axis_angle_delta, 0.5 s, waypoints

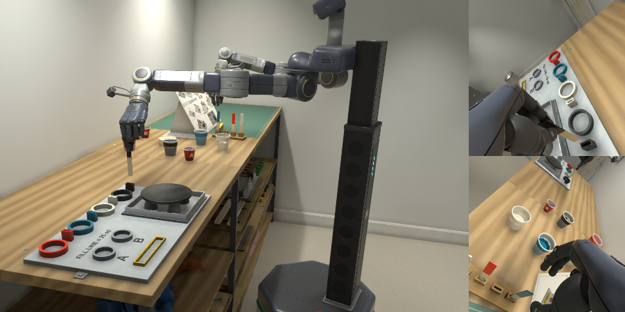R 593 -77 171, -1 0 -100, -17 99 0, 46, tips 15 16 124, 24 77 125, 6 77 125, -10 40 66, -21 39 59. L 429 731 157, -11 9 -99, 37 -92 -13, 0, tips 16 -42 124, 17 -55 125, 6 -44 68, -10 -41 61, -22 -40 55. Base. Camera -474 1727 538, 45 -84 -29, -87 -48 4

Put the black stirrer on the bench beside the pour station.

right position: 0.0 0.0 0.0; gripper: 4.6; thumb: 0.0 0.0 0.0; ring: 0.0 0.0 0.0; little: -0.1 0.0 0.0
left position: 0.3 -0.2 -2.7; rotation: -0.53 0.85 -0.06 0.2; gripper: 0.0; thumb: 0.1 -0.5 -0.1; index: 0.1 0.4 -0.1; middle: 0.0 0.0 0.0; ring: 0.0 0.0 0.1; little: 0.0 0.0 0.0
base: 0.0 0.0 0.0
